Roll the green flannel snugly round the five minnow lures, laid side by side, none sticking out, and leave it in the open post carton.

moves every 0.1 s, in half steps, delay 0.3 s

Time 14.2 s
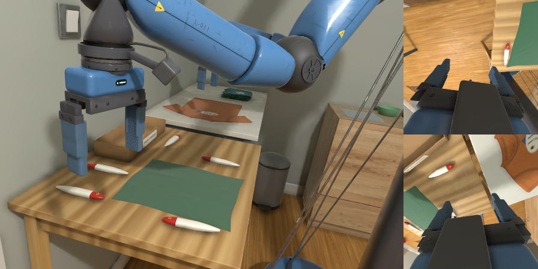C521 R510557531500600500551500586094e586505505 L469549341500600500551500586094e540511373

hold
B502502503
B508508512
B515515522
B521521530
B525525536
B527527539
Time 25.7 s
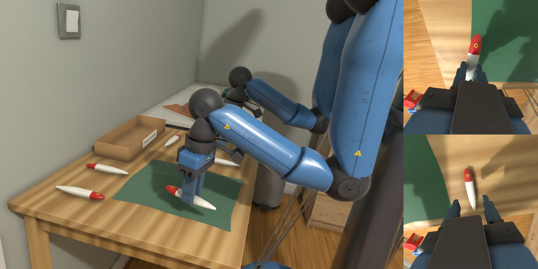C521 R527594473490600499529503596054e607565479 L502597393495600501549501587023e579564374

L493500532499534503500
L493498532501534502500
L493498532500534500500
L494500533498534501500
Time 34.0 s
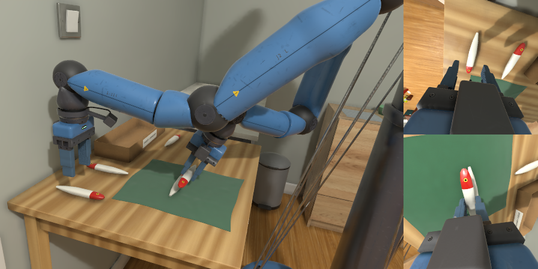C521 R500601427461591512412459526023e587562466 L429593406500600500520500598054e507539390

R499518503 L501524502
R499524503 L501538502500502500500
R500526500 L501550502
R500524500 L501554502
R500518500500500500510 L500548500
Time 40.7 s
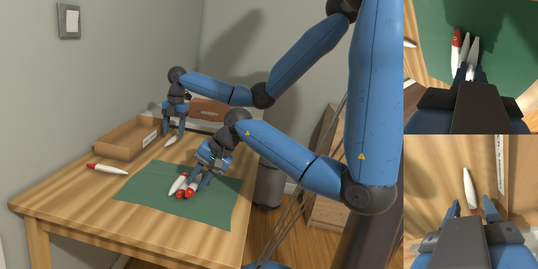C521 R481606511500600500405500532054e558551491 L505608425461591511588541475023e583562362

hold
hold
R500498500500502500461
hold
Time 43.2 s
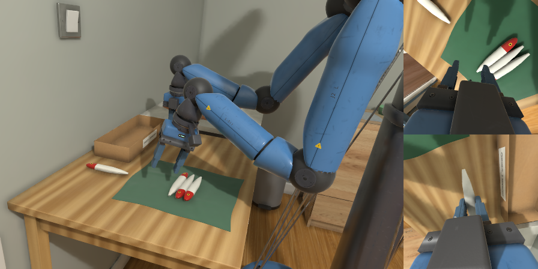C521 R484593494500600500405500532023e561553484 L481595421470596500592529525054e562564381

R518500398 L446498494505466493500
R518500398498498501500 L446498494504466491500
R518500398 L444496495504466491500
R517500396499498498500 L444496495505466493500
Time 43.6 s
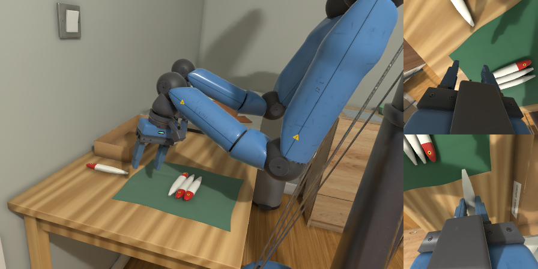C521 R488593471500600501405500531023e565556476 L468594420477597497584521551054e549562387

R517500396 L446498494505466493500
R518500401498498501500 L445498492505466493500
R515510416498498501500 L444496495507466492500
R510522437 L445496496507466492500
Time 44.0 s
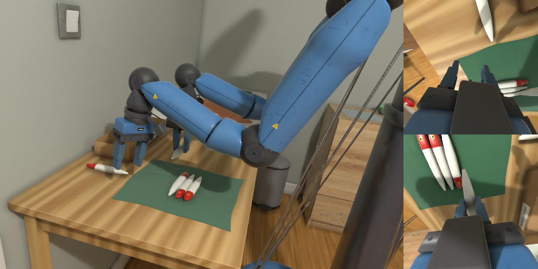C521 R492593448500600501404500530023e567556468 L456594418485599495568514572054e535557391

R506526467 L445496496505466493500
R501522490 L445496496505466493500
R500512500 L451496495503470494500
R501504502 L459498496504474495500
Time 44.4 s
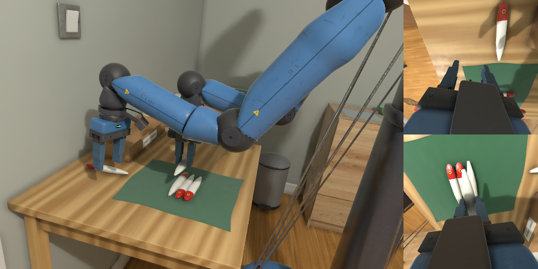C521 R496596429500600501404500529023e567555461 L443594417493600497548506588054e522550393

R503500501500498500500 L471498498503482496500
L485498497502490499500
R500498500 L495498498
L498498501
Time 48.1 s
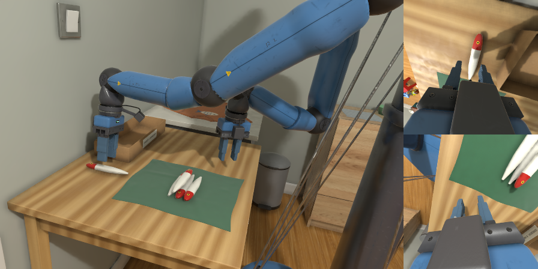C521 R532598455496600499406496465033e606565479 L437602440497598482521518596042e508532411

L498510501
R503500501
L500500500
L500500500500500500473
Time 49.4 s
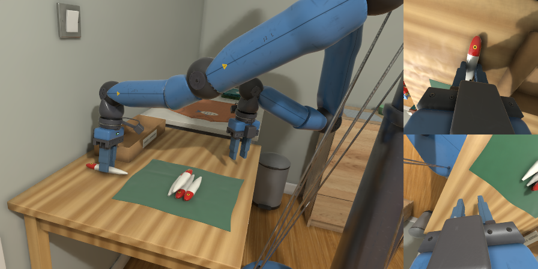C521 R540599461498600499412498452033e615564481 L437611440496598483521518596024e505528413

L502498499
L500488500
L500476500
L502454499
L503436498500502500500
L511434496498508501500
L522444494498514501500
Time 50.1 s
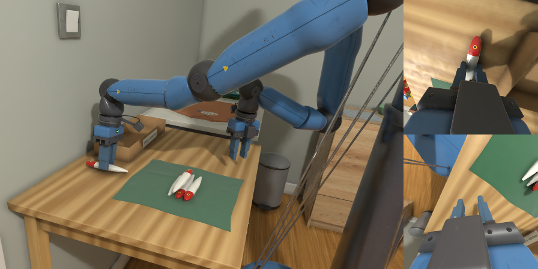C521 R539599461498600499412498452033e615564481 L437608440496598483521518596024e506530412

L535466492497524504500
L544488489497532504500
L548498487496534505500
L548500487496534505500
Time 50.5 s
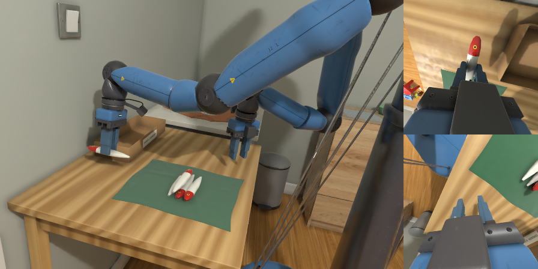C521 R539599461498600499412498452033e615564481 L439595439494598483527518595024e512537409

L548502487496534505500
L548500487496534505500
L548500487497534504500
L547500490497534504500
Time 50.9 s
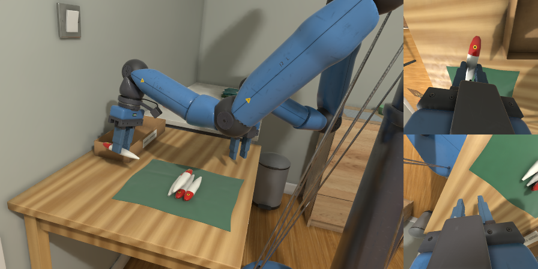C521 R540599461498600499412498452033e615564481 L449593437486598483549522584024e524548405

L547500490496534505500
L548500487496534505500
L549500489496534505500
L547500490497534504500
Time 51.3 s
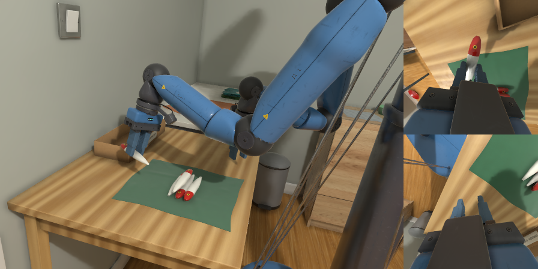C521 R540599461498600499412498452033e615564481 L460593434478597486569526568024e537556399

L547500490497534504500
L547500490496534505500
L549500489496534505500
L549500489497534504500
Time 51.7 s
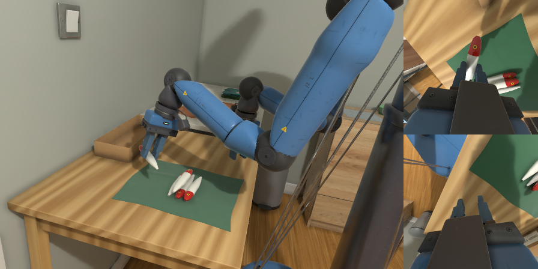C521 R540599461498600499412498452033e615564481 L471593432471595490583530546024e548561392

L548500491498534505500
L548500491498534505500
L549500489497534504500
L549500489496534505500
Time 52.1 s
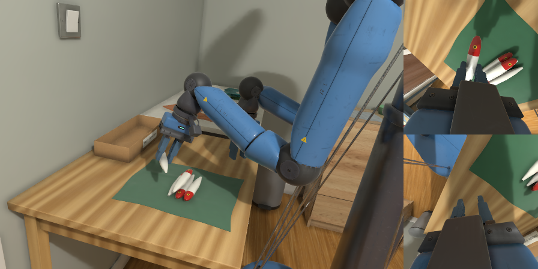C521 R540599461498600499412498452033e615564481 L482592430466594496591534522024e560564384

L548500491496534505500
L546502492497534504500
L539510492497528504500
L528518493499520503500
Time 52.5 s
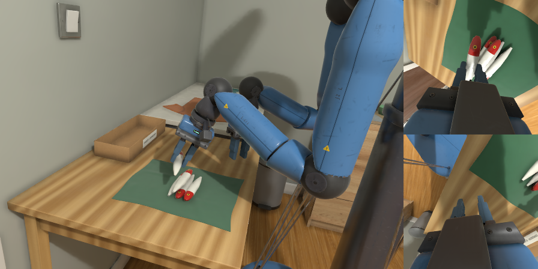C521 R540599461498600499412498452033e615564481 L493592428462592504592538496024e571565375

L514522497
L506522499500502500500
L503514501
hold
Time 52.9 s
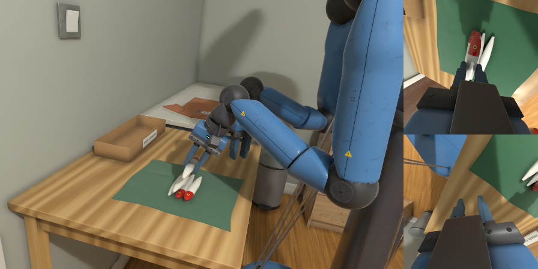C521 R540599461498600499412498452033e615564481 L501595426461591511588540476024e579564367

hold
hold
L499508498
L500518500
L500524500
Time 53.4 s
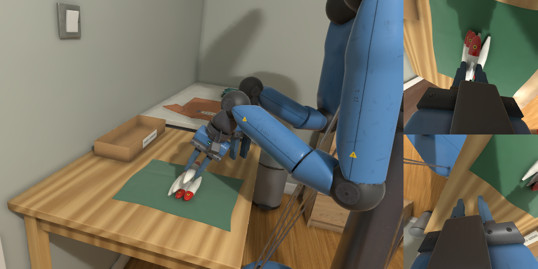C521 R540599461498600499412498452033e615564481 L502598426461591511588540475024e580563365

L500526500
L500524500
L500518500500500500510
L500508500500500500506
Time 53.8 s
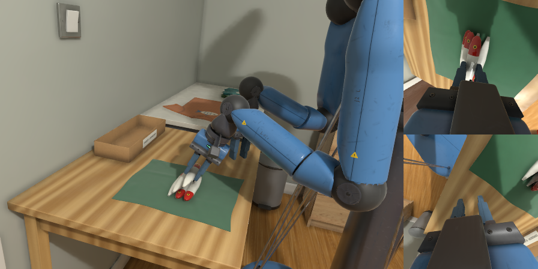C521 R540599461498600499412498452033e615564481 L502601426461592511588540475024e581563365

hold
hold
hold
hold
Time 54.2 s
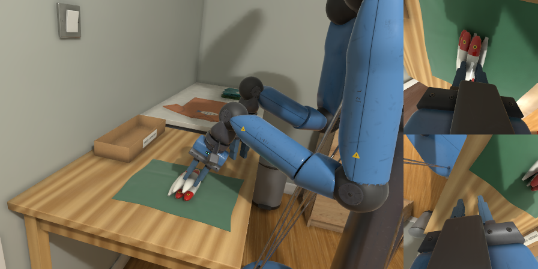C521 R540599461498600499412498452033e615564481 L502605426461592511588540475024e581563364

hold
hold
L500498500
L500488500
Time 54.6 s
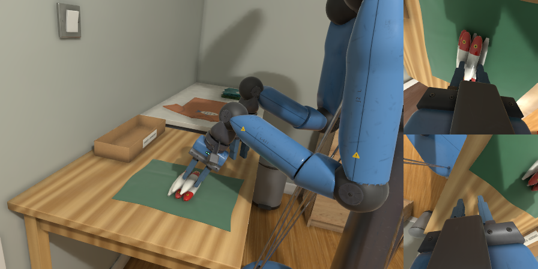C521 R540599461498600499412498452033e615564481 L502605426461592511588540475030e581563364

L502476499500502500503
R500500491 L505462493500504500500
R500502479 L511456482498508497500
R499504462501500497500 L517470470493518492500
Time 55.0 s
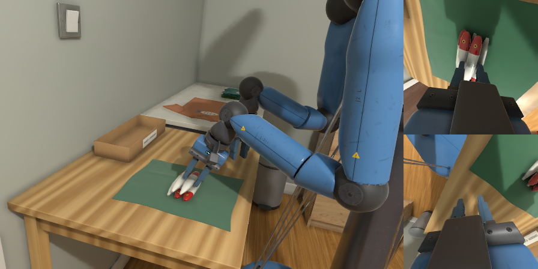C521 R540599461498600499412498452033e615564481 L502604426461592511588540475030e581563364

R500506447 L525492459489526488500
R499508441501500497500 L528506452488530486500
R500508443 L531510448489532485500
R499506457 L532510447489532485500
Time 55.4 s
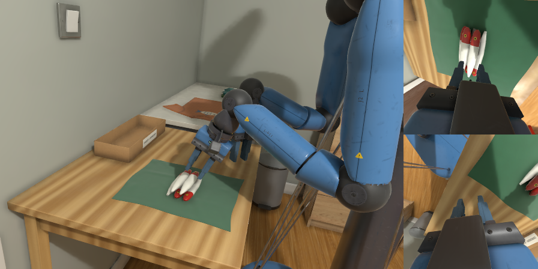C521 R540600456498600500412498452033e613564481 L504596422465593512587537467033e583563364

R500504475 L532508450488532486500
R500500488 L532510450488532486500
L531510448488532486500
L531510446488532486500
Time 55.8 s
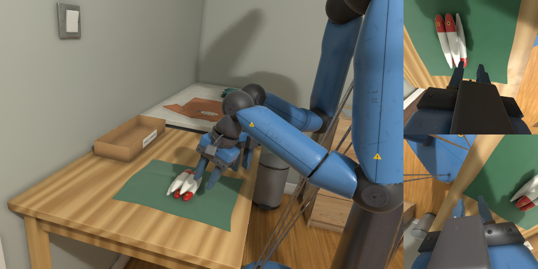C521 R540602445500600501412500452033e608565480 L511598411478597511579524444033e590561363

L530508447488530486500
L526508453489528488500
L523508460491524489500
L517504472493516492500
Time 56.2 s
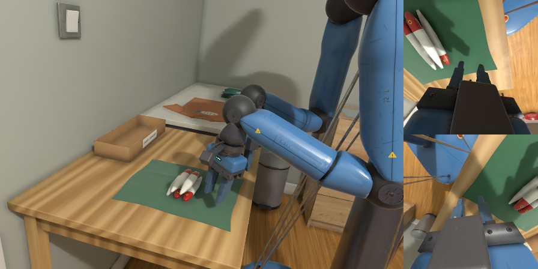C521 R540602443500600500412500452033e607565480 L518600399491599506565511424033e596560365

L509502483495510496500
hold
L501500497
hold
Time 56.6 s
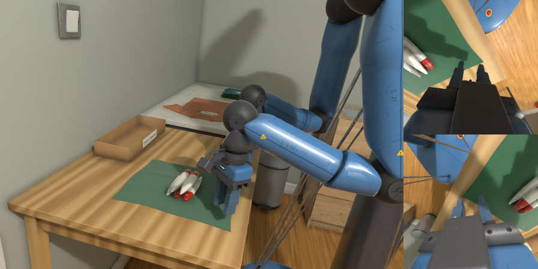C521 R540602443500600500412500452033e607565480 L524602391499600501551501414033e599559368

hold
R502506499 L502506499
R503516496 L504516500
R504528495 L508526498
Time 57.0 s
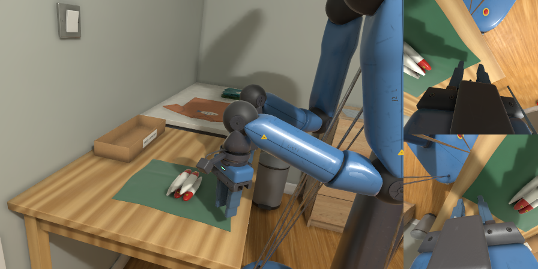C521 R540602443500600500412500452033e607565480 L524602390500600500549500413033e599559368

R507534496 L511534496
R507532496 L510532497
R503526498 L506526499
R502518499 L502520499
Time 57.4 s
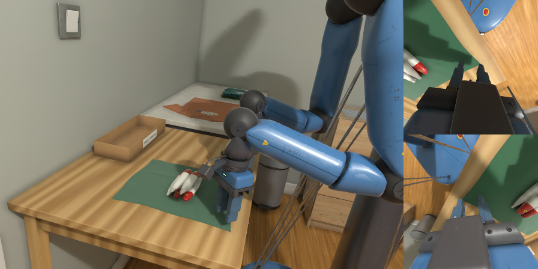C521 R540606443500600500412500452033e608565480 L525606389500600500549500413033e601558367

R500512500 L500514500
R495508498 L497508504
R491504496500500500490 L496504509500500500490
R488504495500500500490 L493504513500502500490
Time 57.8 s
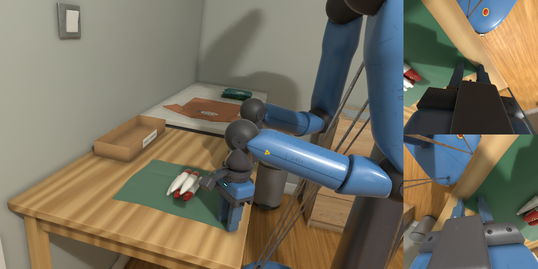C521 R541612442500600500412500452033e610564481 L526612389500600500549500413033e603557367

R485504494499500498490 L493504513500500500490
R487504493499500498490 L494504510499500498490
R491504496500500500490 L493504508499500498490
R495504498500500500490 L496504505500500500490
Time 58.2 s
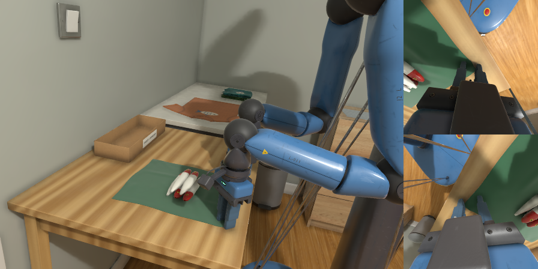C521 R539612441500600500412500452024e608565481 L526612391500600500548500412022e601558366

R497504499502500499493
R500504500500500500493 L500504500500500500494
R500504500500500500494 L500504500500500500494
L500504500500500500494
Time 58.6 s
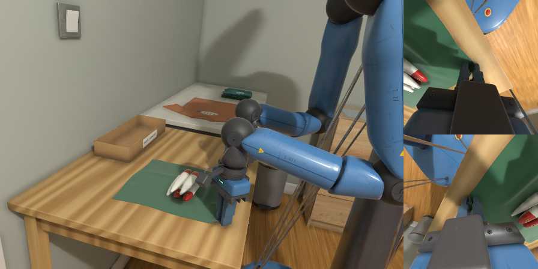C521 R538612440500600500412500452013e606565479 L524612392500600500548500412013e599559366

R500504500500500500495
hold
L502504499499500498495
hold
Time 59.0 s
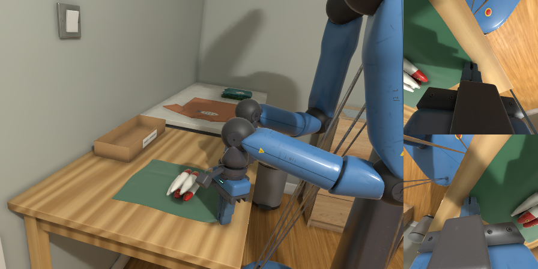C521 R538612440500600500412500452004e606565479 L524612392500600500548501412004e600558366

hold
hold
hold
hold
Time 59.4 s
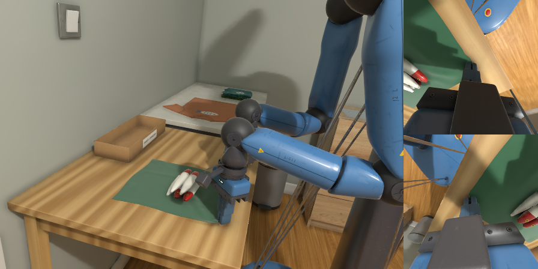C521 R538612440500600500412500452004e606565479 L524612392500600500548500412002e599559366

hold
R498500501502504499500 L498500501500496500500
R497492502502508499500 L497492502500492500500
R492480502500516500500 L492478502500484500500
R489470504500524500500 L488466502500476500500
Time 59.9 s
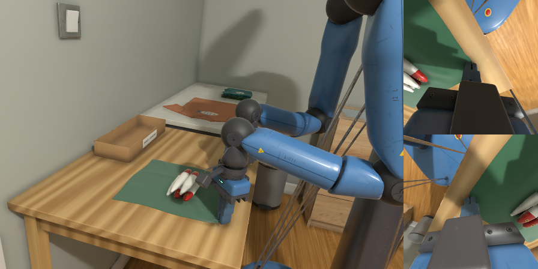C521 R538612440500600500412500452002e606565479 L524612392500600500548500412002e600559366

R485462506500528500500 L484460504500472500500
R482456505500532500500 L481456506500468500500
R479458507497534504500 L479454507500466500500
R476460507495534507500 L473456508502466503500
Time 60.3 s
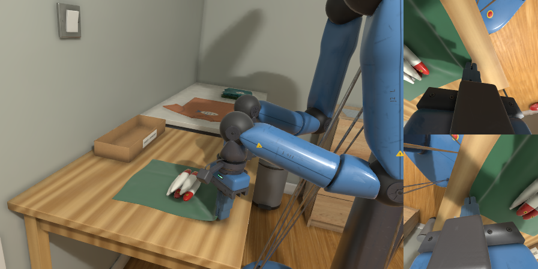C521 R536608441500600500407500463002e605565478 L523607393500600500559500419002e598559366

R474464507494532510500 L471462509504466507500
R471466509494532510500 L468466509504466511500
R467470511494534510500 L465470511505468513500
R463476512495534507500 L461474513506468510500
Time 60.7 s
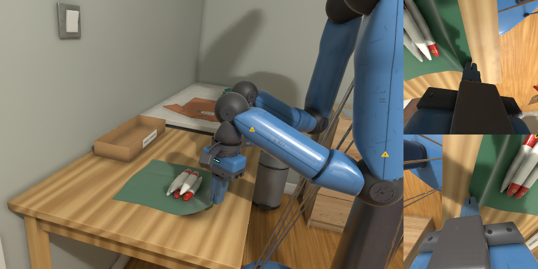C521 R531598442497600498401497488002e601565477 L518598394498600501577502436002e591561369

R459480514496534505500 L457480513507466508500
R458484515497534502500 L454486512507466505500
R455490514496534500500 L452492513506466503500
R455498514497536499500 L452498513505466502500
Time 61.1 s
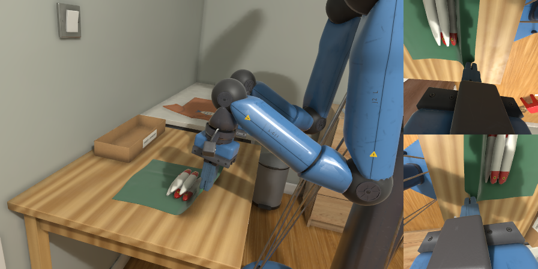C521 R524592444489599495401490514002e598564476 L510591397489599503590511458002e586563371

R456502516500536496500 L452504513504466500500
R456508516501534493500 L454510512503464498500
R458514512500532491500 L457518513502466495500
R463518512501532490500 L458524512501466490500
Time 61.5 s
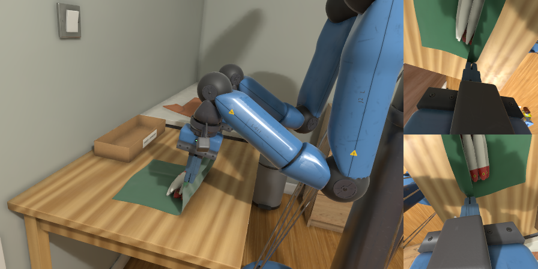C521 R514590447487599495409490540002e591564474 L499589400486599505598515484002e577564374

R467524511502532487500 L465528511500466488500
R471530509504532486500 L471532509498468488500
R479536507502532492500 L476536507498468488500
R484540504501532497500 L484538504498470488500
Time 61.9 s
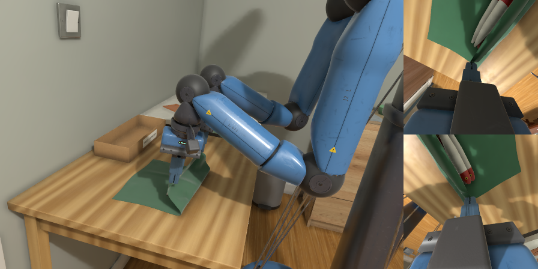C521 R505593450493600498422496562002e581561472 L489593402490599503599510511001e566565378

R490536503500530500500 L492538502498472492500
R495530503499526503500 L498534501499476498500
R498522501499518503500 L502524499501482502500
R500514500500510500512 L503514498501490502513
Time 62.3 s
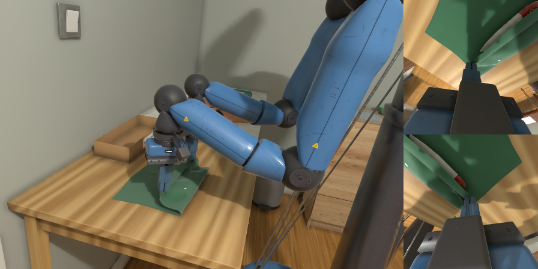C521 R499601452501600500440500580002e575559471 L484601404500600500594500535001e558564380

L502506499500496500500
R500500500500502500500 L500502500
hold
R500500500
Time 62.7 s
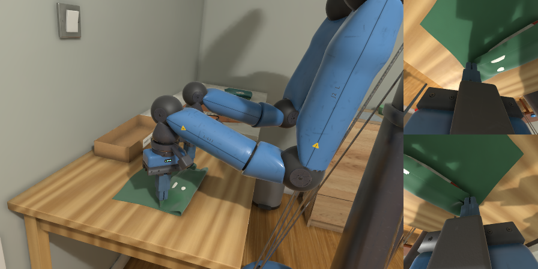C521 R499606452500600500452500588002e575560471 L484607404500600500588500548001e558564380

hold
hold
hold
R498498501 L498498501
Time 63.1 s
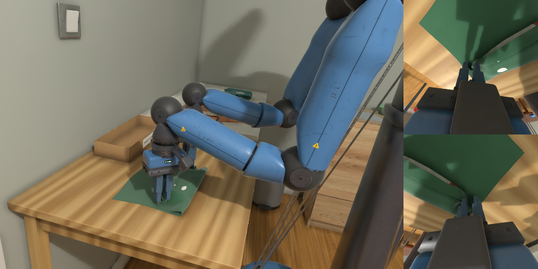C521 R498606452500600500452500588014e575560471 L484607404500600500588500548014e558564380

R494494501 L494492501
R484488504500500500519 L486486503500500500519
R467480511 L470478508
R452478520 L451476511
R432486529 L428484515
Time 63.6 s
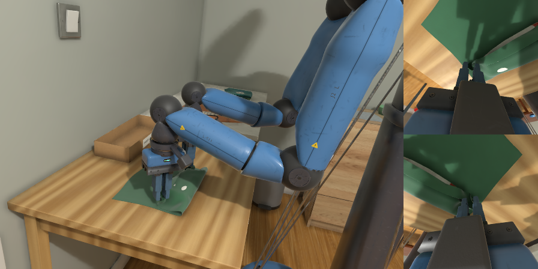C521 R497605452500600500452500588014e575559471 L483606404500600500588500548014e558564380

R421496535 L417494515
R427498534 L420498513
R440498529 L434498509
R460498518 L457496506
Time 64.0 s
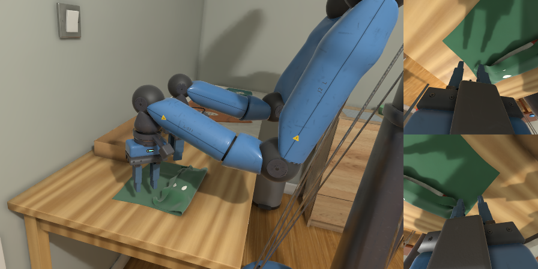C521 R485602457500600500452500588033e565555471 L470602407500600500588500548033e547562383

R478498510 L477496504
R491498505 L489498501
hold
hold
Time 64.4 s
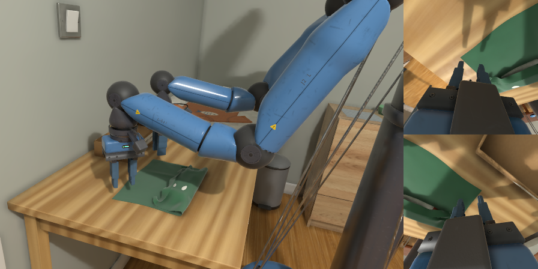C521 R473602462500600500452500588033e553548472 L457602408501600500588499548033e533557387

hold
hold
hold
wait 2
R498506501 L498506501
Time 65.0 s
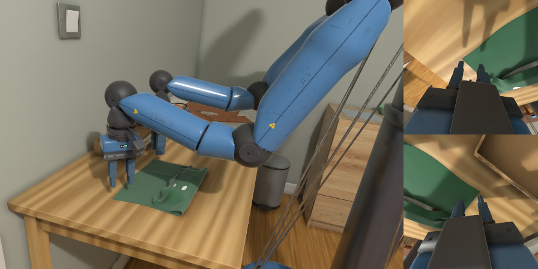C521 R472602463500600500452500588033e552548472 L456602409500600500588500548033e532556387

R494514501 L498516501
R490526503 L495526503
R490534503 L494534501
R492532502 L494532501
R494524501 L497526502
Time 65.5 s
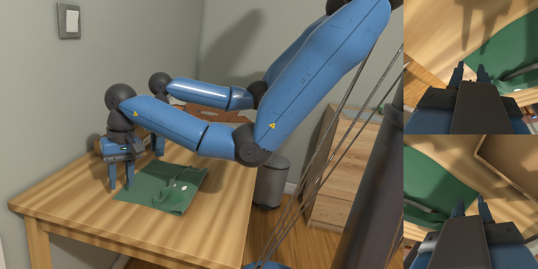C521 R471604463500600500452500588033e551547472 L456604409500600500588500548033e532556387

R498518501 L500518500
R502514499 L502512499
R503508496 L505506502
R504504491500498500490 L509504504500498500490
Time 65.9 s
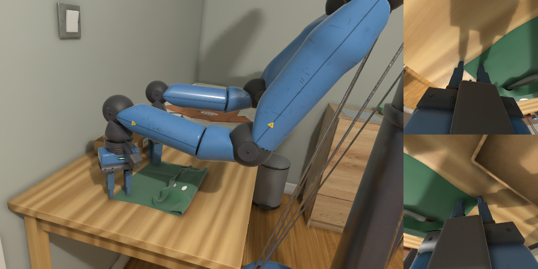C521 R470611464500600500452500588033e549546472 L455611409500600500588500548033e531556387

R507504487500498500490 L510504506500498500490
R508504486500500500490 L513504507500500500490
R509504488 L513504507
R509504491 L512504505
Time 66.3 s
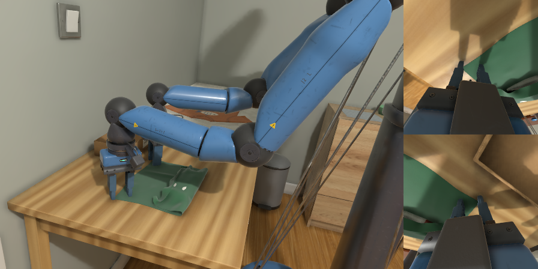C521 R470612462500600500452500588033e549546472 L456612410500600500587500549033e532556387

L506504503500500500490
L503504501500500500490
R501504497499500498490 L500504500500500500493
R502504499499500498490 L500504500499500498493
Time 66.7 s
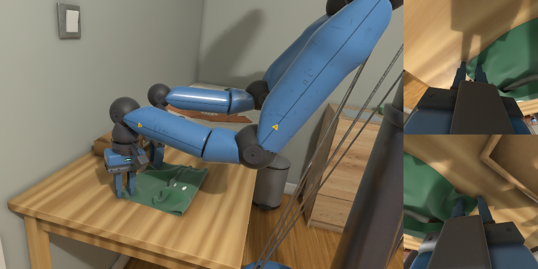C521 R471612460499600500452500588033e551547471 L458612411500600500587500549017e534557387

R500504500502500499491
R500504500502500499493 L500504500500500500495
R500504500500500500500
R500504500500500500495
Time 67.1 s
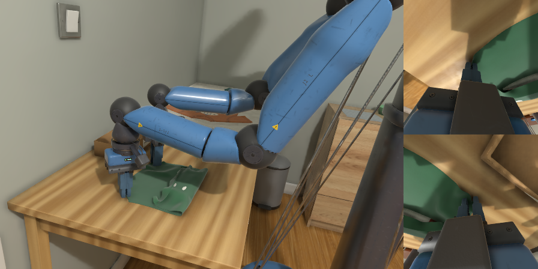C521 R472612460500600500452500588008e550547471 L458612411500600500587500549003e534557387

hold
hold
hold
R504500500500496500500 L502498499500504500500
